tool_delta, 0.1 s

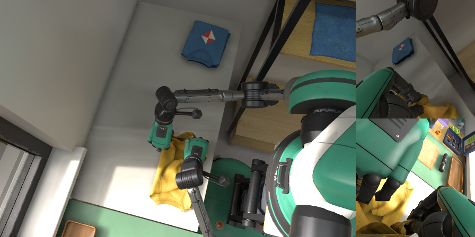R -40 1021 266, 4 99 10, -25 11 -96, 0, tips 14 46 123, 21 53 126, 2 52 125, -13 47 122, -28 49 110. L 79 1022 231, 3 99 12, -25 12 -96, 0, tips 15 -41 123, 22 -51 126, 6 -50 125, -13 -47 121, -28 -49 109. Base. Camera 1199, 0 94 33, 100 0 0

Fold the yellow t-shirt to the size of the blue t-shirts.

R500516502502500500500t507540473i497472485m503488494r500501500l500500500 L500515500502500500500t507458473i496528485m499513493r500499500 B500500500
